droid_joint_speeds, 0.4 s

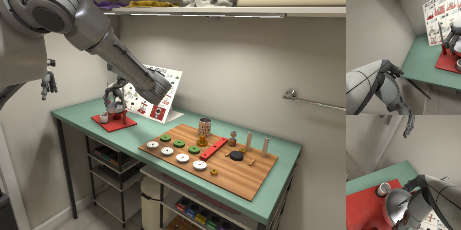R joints 43 23 -55 94 61 -65 -32, 589 32 942, 11 -5 -99, -4 100 -5, 91, tips 10 -3 134, 26 104 136, 7 105 135, -11 46 60. L joints -6 13 -36 144 -30 -114 55, 371 237 1032, 0 0 -100, -82 -57 0, 104, tips 9 10 133, 25 -112 135, 6 -113 135, -11 -113 131. Torso joints 904. Base. Camera -316 -718 1370, 84 38 -38, 43 -90 3

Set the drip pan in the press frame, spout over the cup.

[0.05, -0.03, 0.09, -0.23, 0.35, -0.03, -0.18, 0.27, 0.000, 0.000, 0.000, 0.000, 0.000, 0.000, 0.000, 0.000, 0.000, 0.000, 0.000, 0.000, 0.00, 0.00, 0.00, 0.00, 0.00, 0.00, 0.00, 0.00, 0.000, 0.000, 0.000, 0.000, 0.000, 0.000, 0.000, 0.000, 0.000, 0.000, 0.000, 0.000, 0.000, 0.000, 0.000, 0.000]
